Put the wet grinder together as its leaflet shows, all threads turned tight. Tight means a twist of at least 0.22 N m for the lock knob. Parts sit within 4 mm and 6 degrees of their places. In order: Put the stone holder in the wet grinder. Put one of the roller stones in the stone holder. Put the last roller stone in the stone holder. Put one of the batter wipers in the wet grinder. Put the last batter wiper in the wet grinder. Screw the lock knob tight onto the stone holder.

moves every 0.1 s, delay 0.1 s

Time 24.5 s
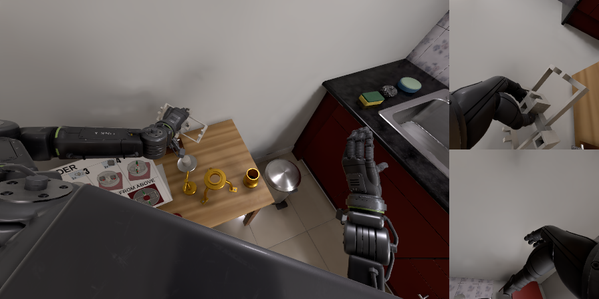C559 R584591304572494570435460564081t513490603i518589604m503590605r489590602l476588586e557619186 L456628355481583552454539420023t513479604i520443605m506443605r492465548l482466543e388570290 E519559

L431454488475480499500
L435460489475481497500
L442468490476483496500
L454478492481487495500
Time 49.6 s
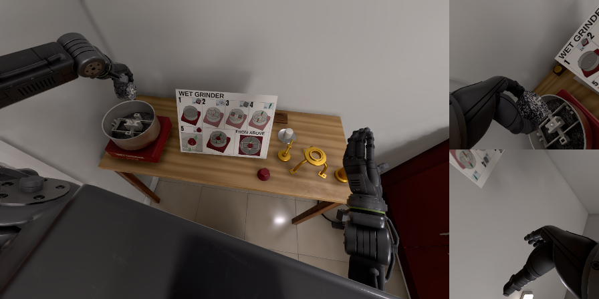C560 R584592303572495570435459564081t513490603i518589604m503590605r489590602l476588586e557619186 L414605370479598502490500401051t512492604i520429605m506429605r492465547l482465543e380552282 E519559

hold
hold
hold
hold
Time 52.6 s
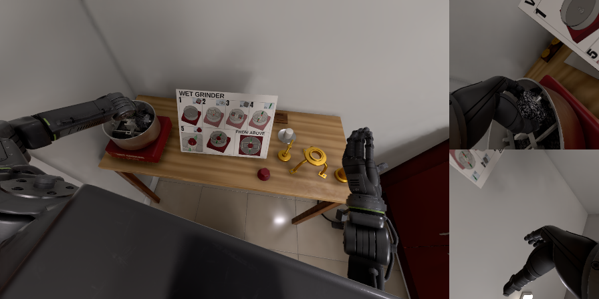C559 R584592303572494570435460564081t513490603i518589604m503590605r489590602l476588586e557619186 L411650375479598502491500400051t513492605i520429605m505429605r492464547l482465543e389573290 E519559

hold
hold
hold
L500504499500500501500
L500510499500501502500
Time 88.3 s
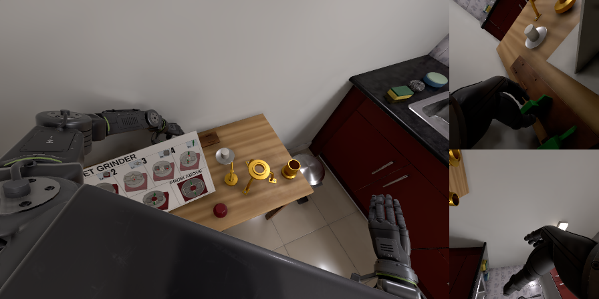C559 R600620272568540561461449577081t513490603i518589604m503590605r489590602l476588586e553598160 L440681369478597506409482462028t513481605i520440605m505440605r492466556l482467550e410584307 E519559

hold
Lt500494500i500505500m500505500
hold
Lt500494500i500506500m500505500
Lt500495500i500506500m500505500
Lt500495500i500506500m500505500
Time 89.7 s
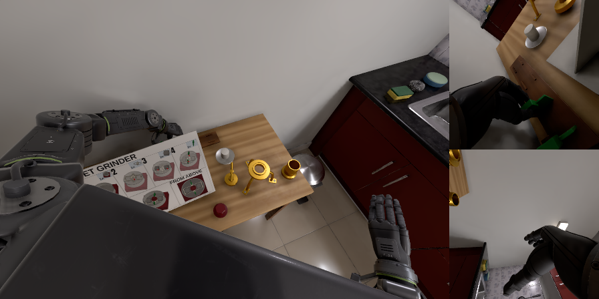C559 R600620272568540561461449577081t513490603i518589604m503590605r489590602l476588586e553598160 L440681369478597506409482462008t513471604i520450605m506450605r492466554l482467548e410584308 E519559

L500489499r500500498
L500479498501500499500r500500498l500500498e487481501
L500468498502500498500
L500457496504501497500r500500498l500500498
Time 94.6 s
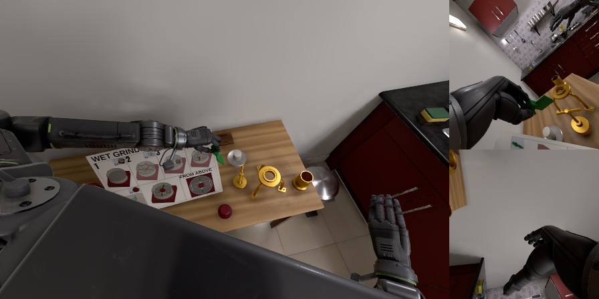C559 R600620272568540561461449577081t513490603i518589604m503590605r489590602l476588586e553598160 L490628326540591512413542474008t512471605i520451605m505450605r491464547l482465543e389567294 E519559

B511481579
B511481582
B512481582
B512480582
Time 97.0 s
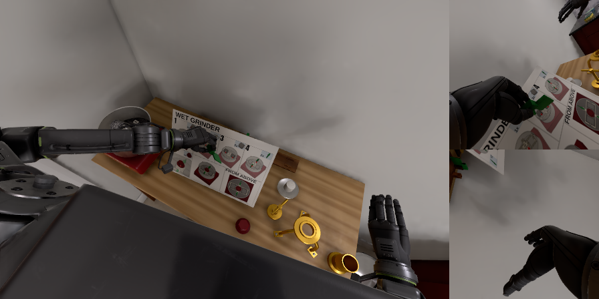C559 R600620272568540561461449577081t513490603i518589604m503590605r489590602l476588586e553598160 L485628326535592517417539459008t513471604i520451605m505450605r491464547l482465543e385569287 E519559

L462495510498460505500
L461496512497459505500
L459498514496459505500
L457499515495460505500
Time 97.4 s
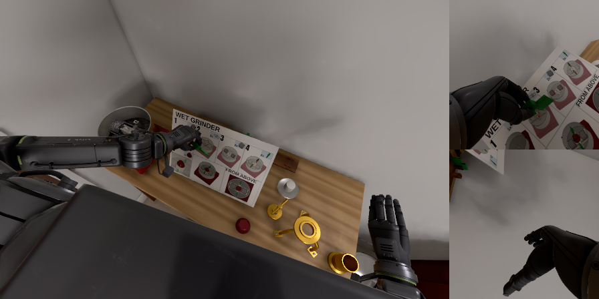C559 R600620272568540561461449577081t513490603i518589604m503590605r489590602l476588586e553598160 L473626329521594526439533428008t513471604i520451605m505450605r491464547l482465543e382566281 E519559

L456500517494460504500
L455501520493460504500
L454502523492459504500
L453503526492459503500
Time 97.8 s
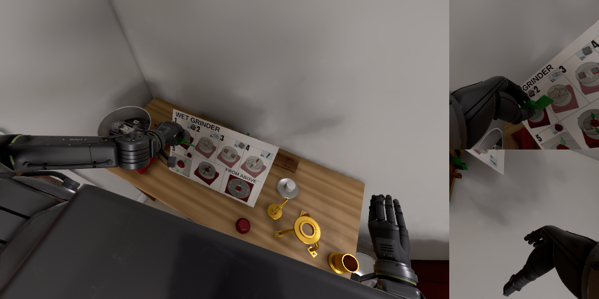C559 R600620272568540561461449577081t513490603i518589604m503590605r489590602l476588586e553598160 L459626334506597526475526407008t513471604i520451605m505450605r491464547l482465543e382565281 E519559

L452504529491460502500e505508507
L451505532491461501500
L454505532491464500500e506506510
L458505531491468499500e507496516
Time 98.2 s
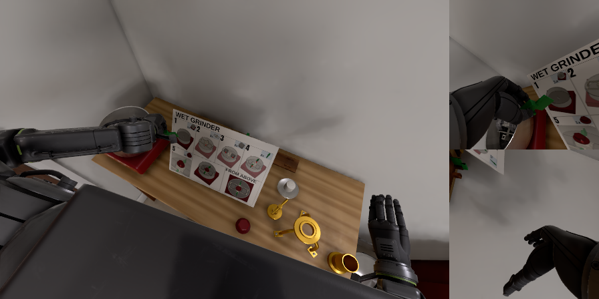C559 R600620272568540561461449577081t513490603i518589604m503590605r489590602l476588586e553598160 L443627343495598517517517403008t513471604i520451605m505450605r491464547l482465543e383567283 E519559

L461506530492471499500e508488521
L455507537492469498500e509486523
L448509544491466497500e512492524
L442512552490464495500e515502524
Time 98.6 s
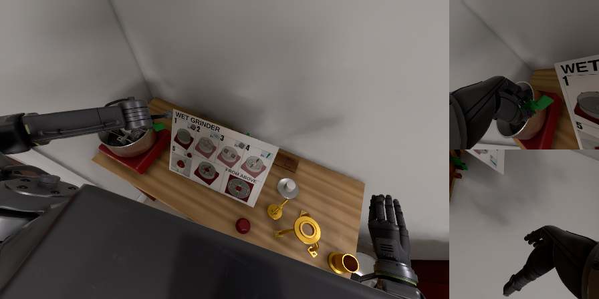C559 R600620272568540561461449577081t513490603i518589604m503590605r489590602l476588586e553598160 L430630353493600505549508413008t513471604i520451605m505450605r491464547l482465543e385565288 E519559

L440516556490465493500e520510527
L442521557491469492500e526520529
L446526554492473492500e532524531
L457532544493479492500
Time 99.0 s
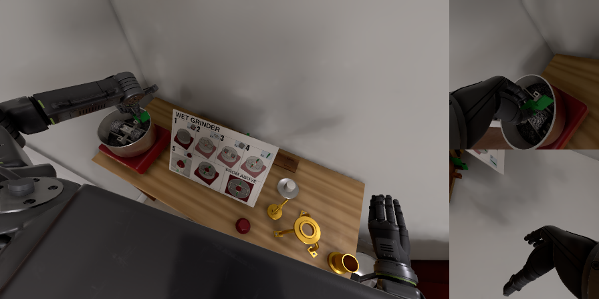C559 R600620272568540561461449577081t513490603i518589604m503590605r489590602l476588586e553598160 L411635369500600492578495438008t513471604i520451605m505450605r491464547l482465543e390567296 E519559

L468535532495484493500
L481532518497490496500
L490526508499495498500
L497516502
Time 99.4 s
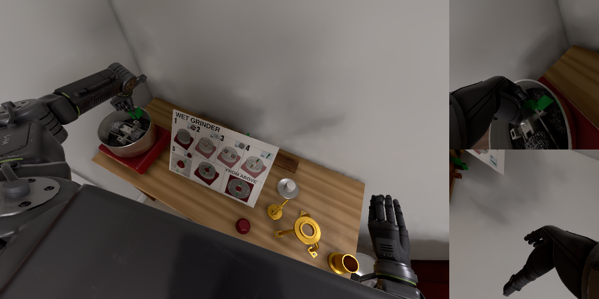C559 R600621272568540561461449577081t513490603i518589604m503590605r489590602l476588586e553598159 L399645381511598486588484456008t513471604i520451605m505450605r491464547l482465543e401575305 E519559

L499508499
hold
hold
hold
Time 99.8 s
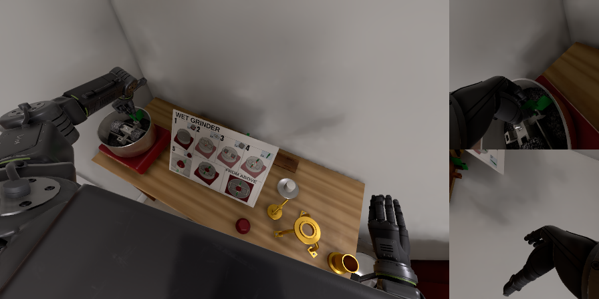C559 R600621272568540561461449577081t513490603i518589604m503590605r489590602l476588586e553598160 L398649382512598486589483457008t513471604i520451605m505450605r491464547l482465543e404577306 E519559

hold
L502500498501499502500
L503501498503498504500
L503503497504498507500
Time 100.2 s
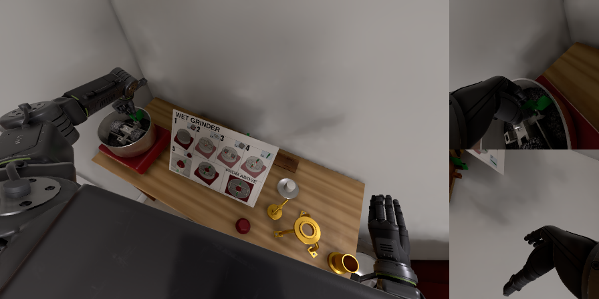C559 R600621272568540561461449577081t513490603i518589604m503590605r489590602l476588586e553598160 L399650382511598486589484458008t513471604i520451605m505450605r491464547l482465543e404577306 E519559

L503504497504498507500
L502508497502498506500
L502511498
L501514498
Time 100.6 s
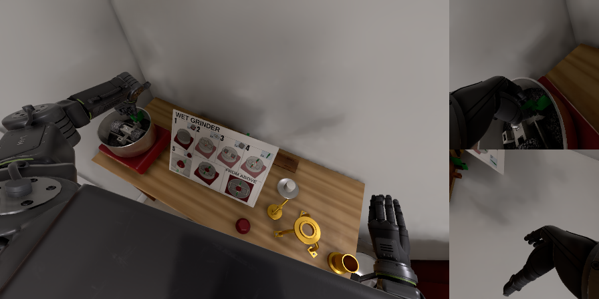C559 R600621272568540561461449577081t513490603i518589604m503590605r489590602l476588586e553598160 L399652381504599490591492459008t513471604i520451605m505450605r491464547l482465543e404578306 E519559

L501515499
L500511499
hold
L501502498
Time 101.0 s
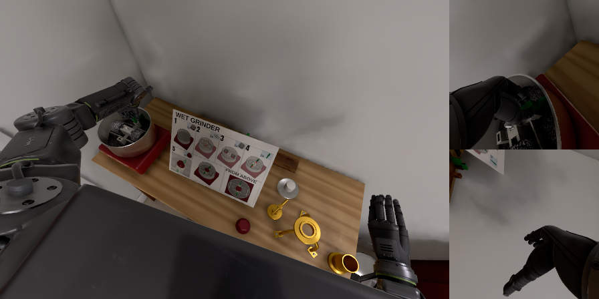C559 R600621272568540561461449577081t513490603i518589604m503590605r489590602l476588586e553598160 L399656381503599489591493460008t513471604i520451605m505450605r491464547l482465543e407581307 E519559

hold
Lt501483494
hold
Lt501491497i499505498m500504498
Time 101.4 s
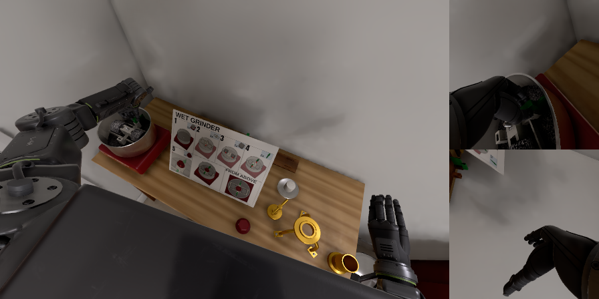C559 R600621272568540561461449577081t513490603i518589604m503590605r489590602l476588586e553598160 L399657381503599490591493460008t512471604i520451605m505450605r491464547l482465543e407581307 E519559

Lt501500500i500499500m500501500
Lt500501500m500499500
L500499499t500501500i500498500m500498500
Lt500502500i500498500m500498500
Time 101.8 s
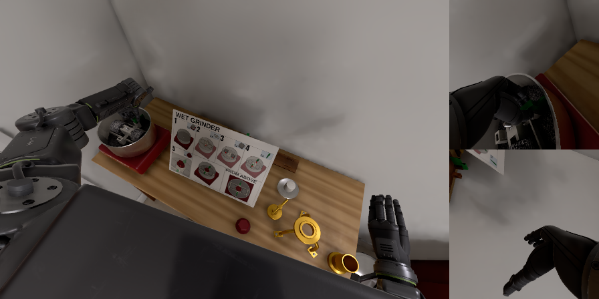C559 R600621272568540561461449577081t513490603i518589604m503590605r489590602l476588586e553598160 L399657381503599490591493460011t513473605i520449606m505449605r491464547l482465543e407581307 E519559

Lt500502500i500497500m500497500
Lt500508500i500492500m500492500r500501503l500502502
Lm500493500l500501502
Lr500502506l501502505
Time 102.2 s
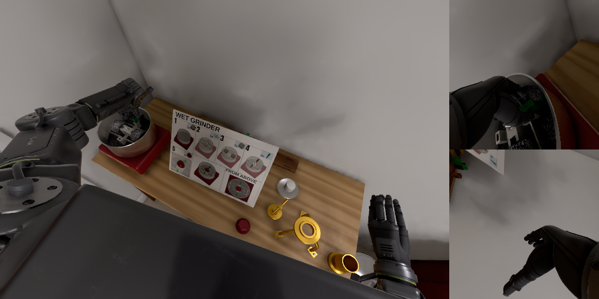C559 R600621272568540561461449577081t513490603i518589604m503590605r489590602l476588586e553598160 L399657381503599490591493460021t512477605i520444606m505443605r491465548l482466544e407581307 E519559

Lr500500504l500500503
Lr500500502l500500502
Lr500500502l500500501
L501495499l501500501
L500488499
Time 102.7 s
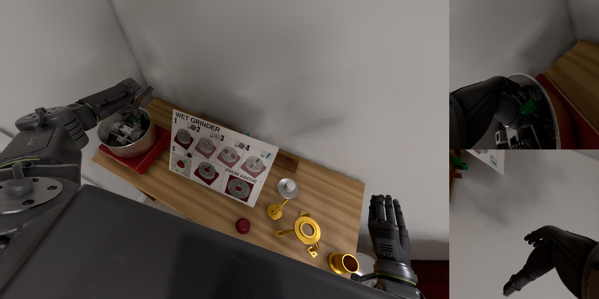C559 R600621272568540561461449577081t513490603i518589604m503590605r489590602l476588586e553598160 L399657381503599490591493460028t512481605i520440606m505440605r491466553l481466547e407581307 E519559

L502482498502504501500r500500502l500500501
L506480496506510502500l500500501
L511480493510518504500l500500501
L517480490513525507500
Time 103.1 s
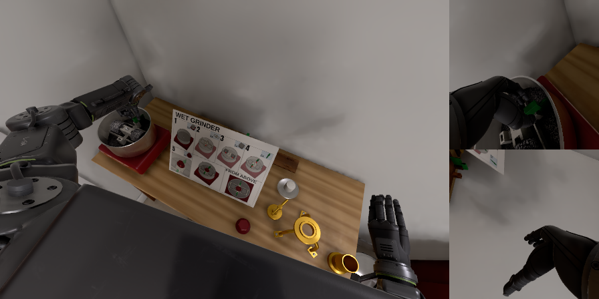C559 R600621272568540561461449577081t513490603i518589604m503590605r489590602l476588586e553598160 L399652381502600491590494456028t512481605i520440606m505440605r491466555l482467549e404579305 E519559

L521479487514530509500
L525478485515533511500l501500501
L526478484514535512500
L527479484512535513500
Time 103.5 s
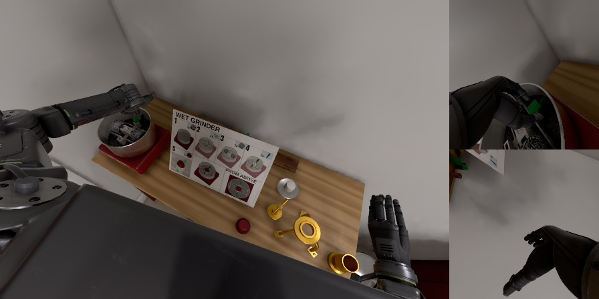C559 R600621272568540561461449577081t513490603i518589604m503590605r489590602l476588586e553598160 L405646379492599507573510432028t512481605i520440606m505440605r491466555l482467549e394574298 E519559

L528479485510536514500
L529478485508536515500
L529478485505536516500l500501500
L529477485502536516500
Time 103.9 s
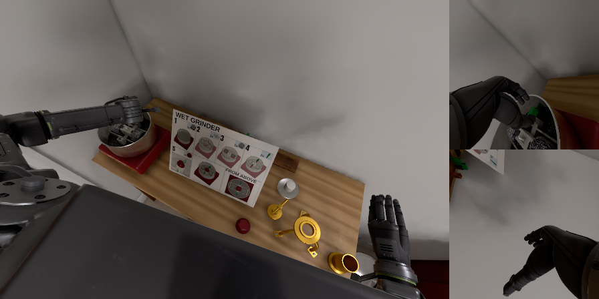C559 R600621272568540561461449577081t513490603i518589604m503590605r489590602l476588586e553598160 L413639375483596524539529412028t512481605i520440606m505440605r491466556l482467550e388568291 E519559

L528477486498537516500
L528477486494537515500
L528477487491536515500
L527477488489536513500
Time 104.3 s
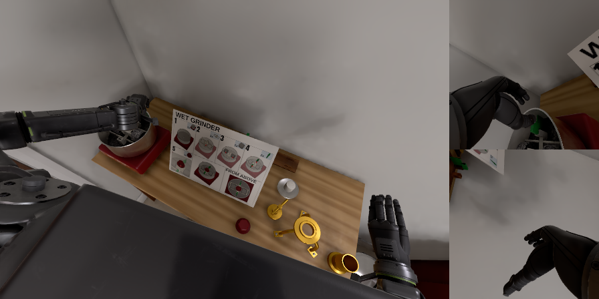C559 R600621272568540561461449577081t513490603i518589604m503590605r489590602l476588586e553598160 L422632371478592531496531405028t512481605i520440606m505440605r491466556l482468550e384562287 E519559

L527477489486536512500
L526477490484535510500
L526477490483535509500
L526478491482535507500
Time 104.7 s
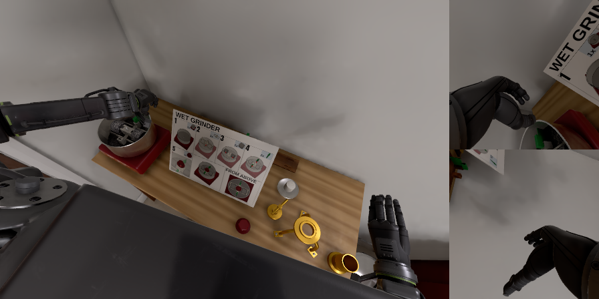C559 R600621272568540561461449577081t513490603i518589604m503590605r489590602l476588586e553598160 L430625367476593527456514411028t512481605i520440606m505440605r491466556l482468550e382557286 E519559

L526478491482535506500
L526478491481535504500
L525479491482533503500
L523481491484530502500
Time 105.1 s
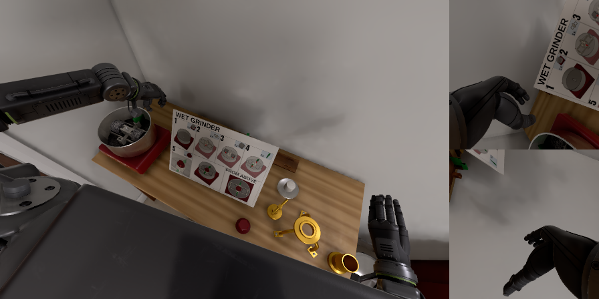C559 R600620272568540561461449577081t513490603i518589604m503590605r489590602l476588586e553598160 L438619364476596517426494433028t512481605i520440606m505440605r491466556l482468550e383556288 E519559

L519484493487525501500e510503517
L515488494491519500500
L510492496494512500500
hold
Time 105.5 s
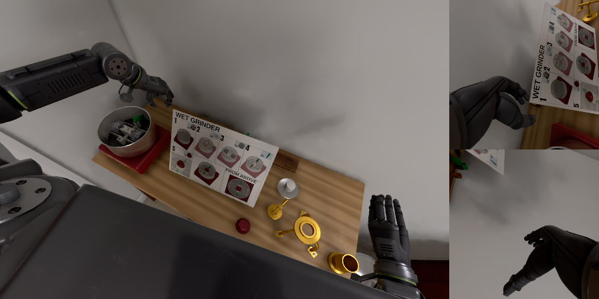C559 R600620272568540561461449577081t513490603i518589604m503590605r489590602l476588586e553598160 L444614361478597509410484459028t512481605i520440606m505440605r491466556l482468550e386558293 E519559

hold
hold
L501499499500501500500
hold
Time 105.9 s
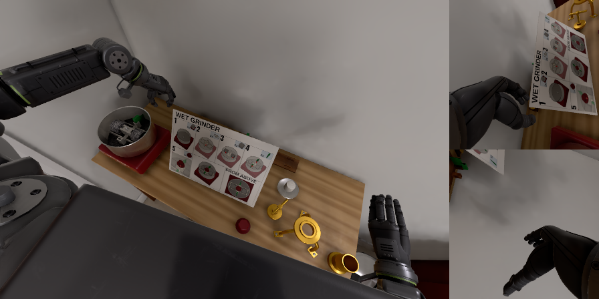C559 R600620272568540561461449577081t513490603i518589604m503590605r489590602l476588586e553598160 L445613361479597507408483465028t512481605i520440606m505440605r491466556l482468550e387558294 E519559

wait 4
L500500499
L499500499
hold
L500500499
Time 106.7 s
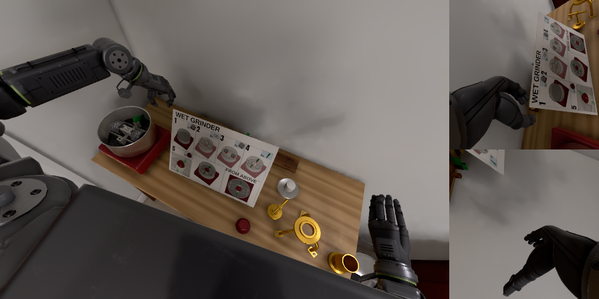C559 R600620272568540561461449577081t513490603i518589604m503590605r489590602l476588586e553598160 L445613361479597507408483465028t512481605i520440606m505440605r491466556l482468550e387558294 E519559

hold
hold
B500501498
B499503490
B497506479
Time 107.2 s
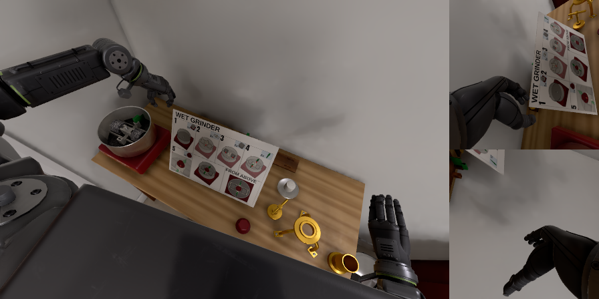C559 R600620272568540561461449577081t513490603i518589604m503590605r489590602l476588586e553598160 L445613361479597507408483465028t512481605i520440606m505440605r491466556l482468550e387558294 E519559

B495509468
B494513458
B494516448
B493518440
